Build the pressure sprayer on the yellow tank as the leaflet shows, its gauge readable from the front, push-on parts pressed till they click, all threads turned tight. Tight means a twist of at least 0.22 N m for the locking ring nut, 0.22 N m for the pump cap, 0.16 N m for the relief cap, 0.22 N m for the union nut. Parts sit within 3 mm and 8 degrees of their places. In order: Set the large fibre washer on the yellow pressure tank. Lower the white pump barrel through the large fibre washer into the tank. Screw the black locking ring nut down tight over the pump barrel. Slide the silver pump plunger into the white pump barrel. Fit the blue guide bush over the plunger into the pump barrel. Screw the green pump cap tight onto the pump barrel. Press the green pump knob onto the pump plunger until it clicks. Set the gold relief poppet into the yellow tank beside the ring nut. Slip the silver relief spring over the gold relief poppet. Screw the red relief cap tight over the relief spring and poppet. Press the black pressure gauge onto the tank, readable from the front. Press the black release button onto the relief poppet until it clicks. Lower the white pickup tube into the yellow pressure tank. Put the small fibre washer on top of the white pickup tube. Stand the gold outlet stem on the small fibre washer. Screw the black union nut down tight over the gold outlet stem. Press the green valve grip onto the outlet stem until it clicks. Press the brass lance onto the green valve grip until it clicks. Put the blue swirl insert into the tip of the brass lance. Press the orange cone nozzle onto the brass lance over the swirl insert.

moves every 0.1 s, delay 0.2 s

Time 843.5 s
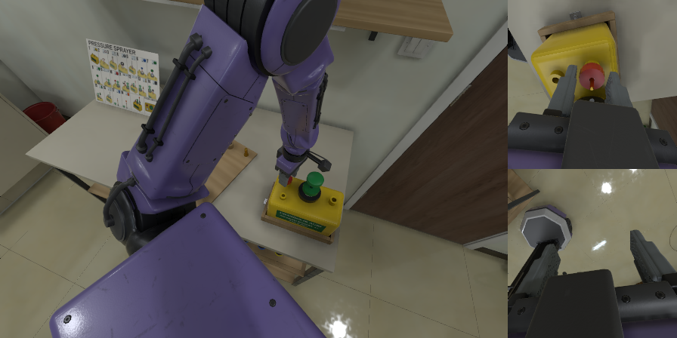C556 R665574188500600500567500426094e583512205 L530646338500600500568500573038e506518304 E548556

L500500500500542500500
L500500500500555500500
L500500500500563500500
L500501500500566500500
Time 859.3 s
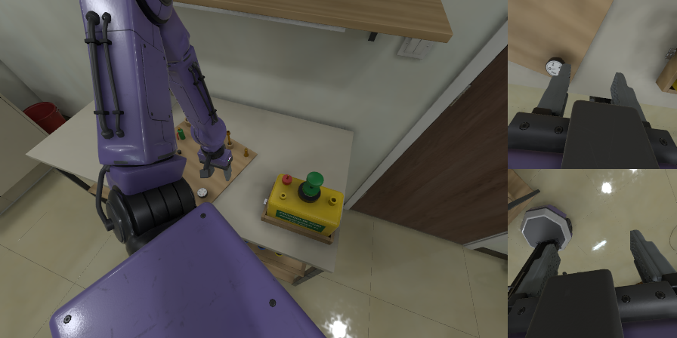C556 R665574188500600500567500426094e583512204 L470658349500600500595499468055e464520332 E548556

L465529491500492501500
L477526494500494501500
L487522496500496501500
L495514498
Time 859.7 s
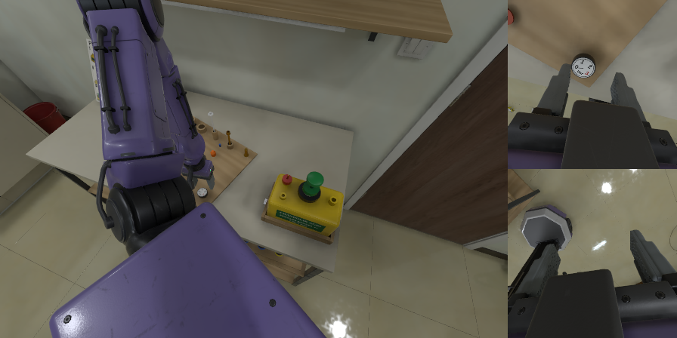C556 R665574188500600500567500426094e583512205 L455669346500600500598500480055e457529339 E548556

hold
hold
hold
L500507497
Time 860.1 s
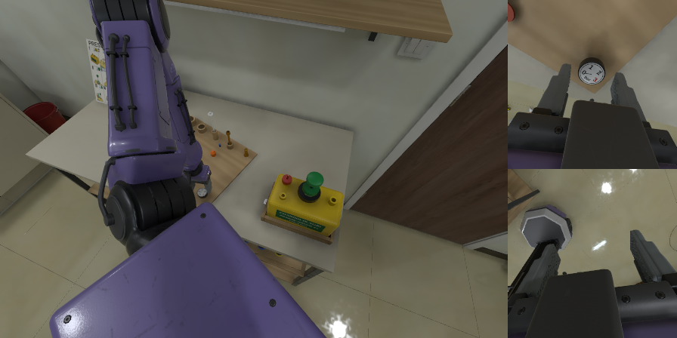C556 R665574188500600500567500426094e583512204 L453674345500600500598500483055e456535343 E548556

L500514496
L500519496
L500518498
L500512499
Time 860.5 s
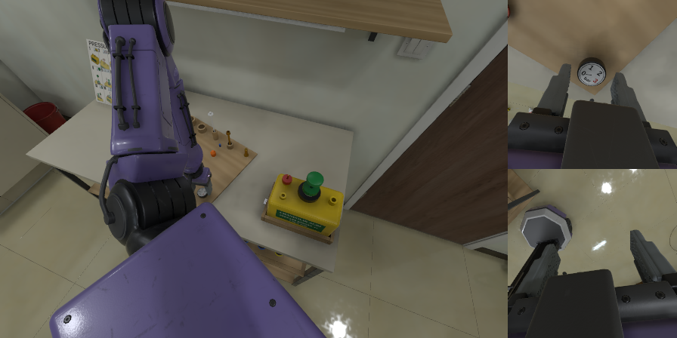C556 R665574188500600500567500426094e583512205 L453677344500600500598500483055e457537345 E548556

hold
L500500500501499499500
hold
hold
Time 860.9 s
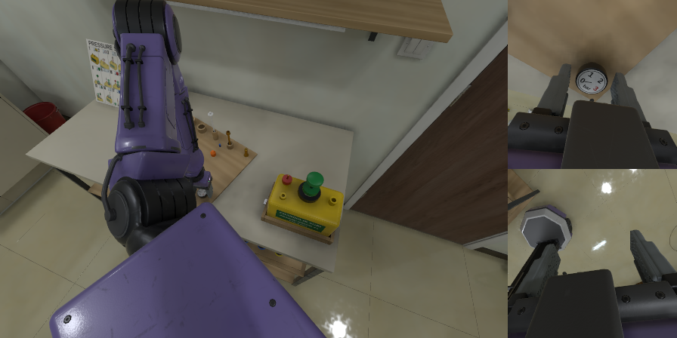C556 R665574188500600499567500426094e583512204 L453681343500600500598500483055e458542347 E548556

L500500500500500500479
hold
hold
hold
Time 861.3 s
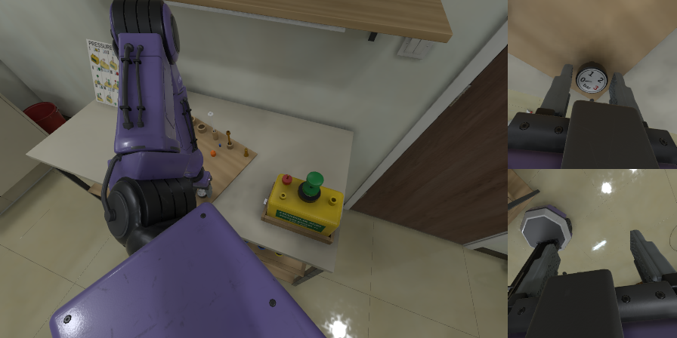C556 R665574188500600500567500426094e583512205 L453680343500600500599500483039e457542347 E548556

L500499500
L500492500500501500500
L502482501
L509470503500500500500
L519461505500498500500
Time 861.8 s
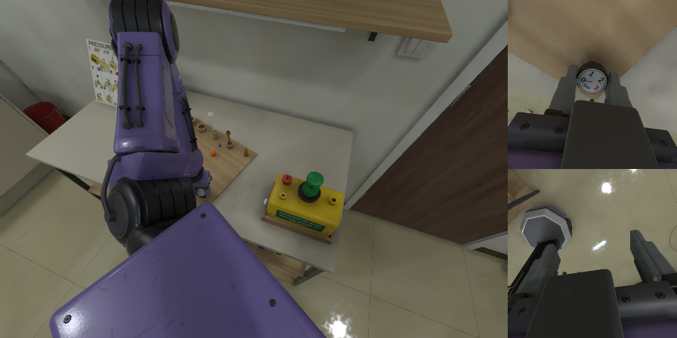C556 R665574188500600499567500426094e583512204 L453679343500600500598500483039e457541347 E548556

L532458508500497500500
L543460511500496500500
L550463511500496500500
L553465509500495500500
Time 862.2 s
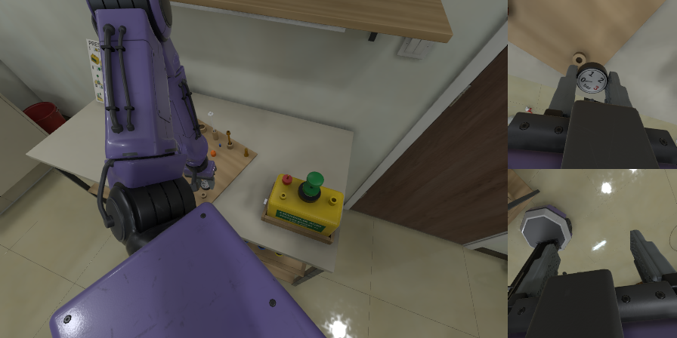C556 R665574188500600499567500426094e583512205 L460666346500600501599500485039e460529340 E548556

L553465506500495500500
L553464502499494500500e518477470
L553464497499494499500e515478468
L552464493500493499500e513480466
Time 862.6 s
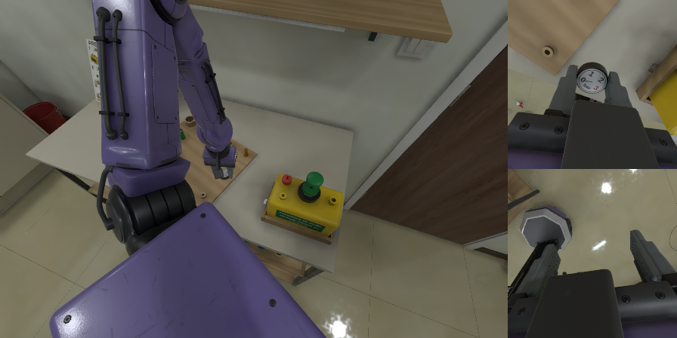C556 R665574188500600499567500426094e583512205 L479653348500600501600500491039e470518329 E548556

L551465487500494499500
L551466482500494500500
L550468476499494500500
L549471471500495499500
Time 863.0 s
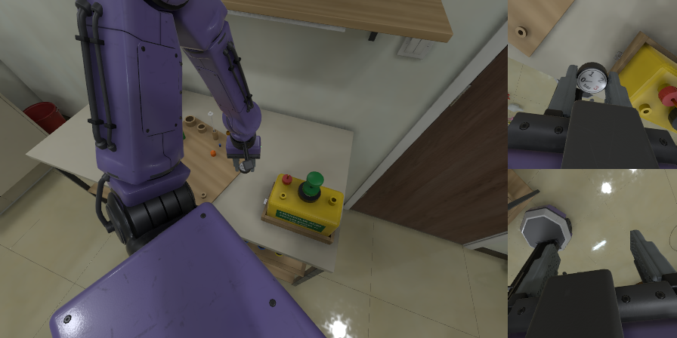C556 R665574188500600499567500426094e583512205 L497640345500600501600500499039e476510317 E548556

L548476467500495499500
L546482464500496499500
L540492466499496499500
L532502471
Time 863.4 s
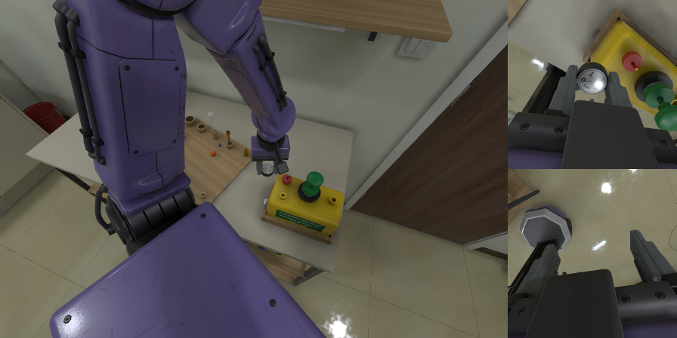C556 R665574188500600499567500426094e583512205 L515630335499600501600500505039e481505303 E548556

L521512481499498499500
L512516489
L505513496
hold
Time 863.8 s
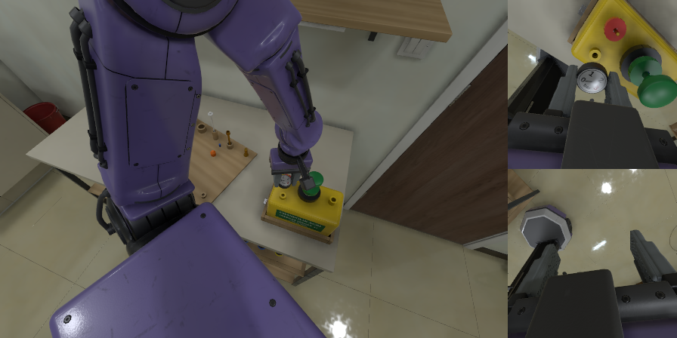C556 R665574188500600500567500426094e583512205 L525631326500600501600500509039e488506296 E548556

hold
hold
L500511500500499500500
L500522502
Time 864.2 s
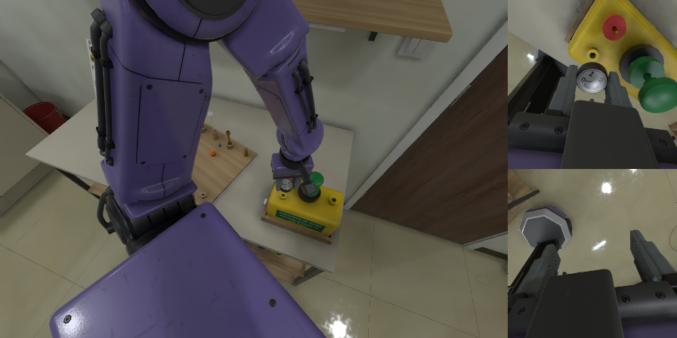C556 R665574188500600499567500426094e583512205 L526633325500600500600500509039e491507297 E548556

L500528502500499500500
L501526502
L500517500
hold
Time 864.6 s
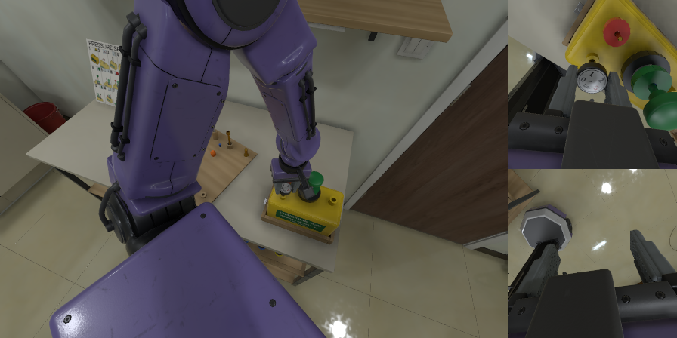C556 R665574188500600500567500426094e583512205 L526641325500600500600500510039e495510301 E548556

hold
hold
hold
L500500501
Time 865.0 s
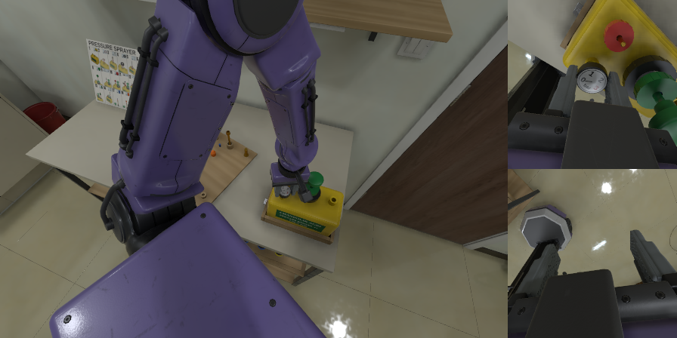C556 R665574188500600500567500426094e583512205 L526644325500600500599500510039e498512303 E548556

hold
L500501501
L499503501
L500504501
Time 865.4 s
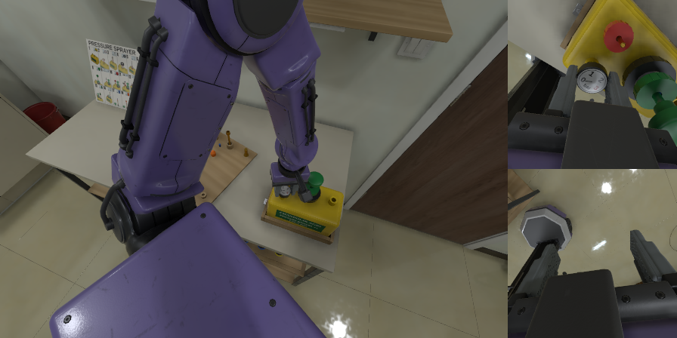C556 R665574188500600499567500426094e583512205 L526644325500600500599500510039e498512303 E548556

L500505501
L500506500
L500506500
L500506500
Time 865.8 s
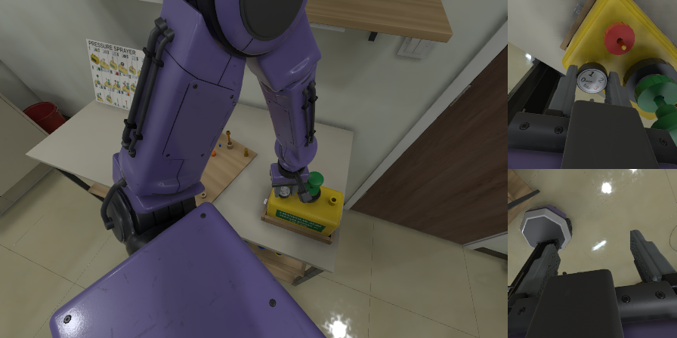C556 R665574188500600500567500426094e583512205 L526645326500600500599500510039e499513304 E548556

hold
L500500500
hold
hold
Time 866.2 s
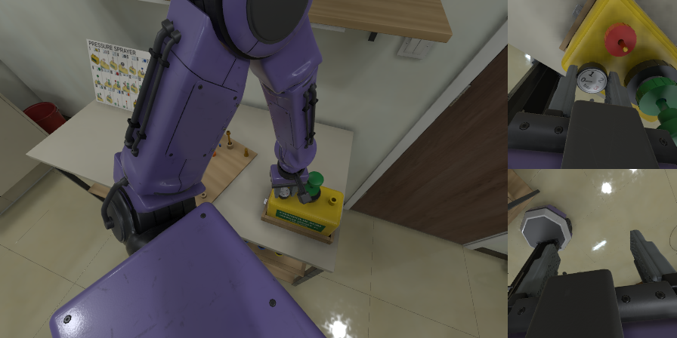C556 R665574188500600500567500426094e583512205 L526646326501600501599499510039e501514305 E548556

hold
hold
hold
L500501500500500500490
L500503501
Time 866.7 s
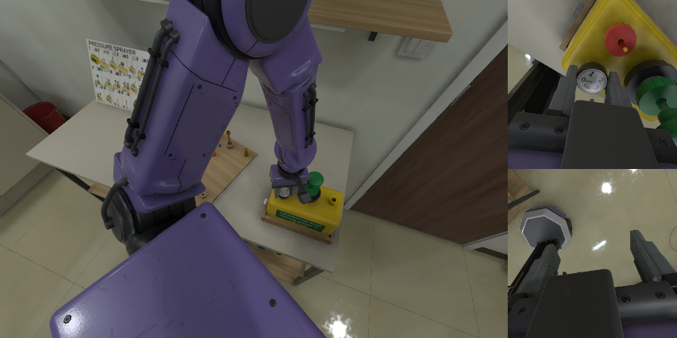C556 R665574188500600500567500426094e583512205 L526646325500600500599500510039e500514305 E548556

L500505501
L500508501
L500510500
L500513501
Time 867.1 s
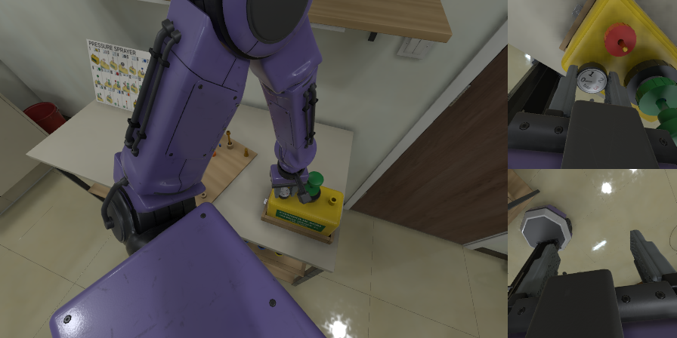C556 R665574188500600500567500426094e583512205 L526647326501600501599499510038e501514306 E548556

L500515501
L500517501
L500519501
L501501502
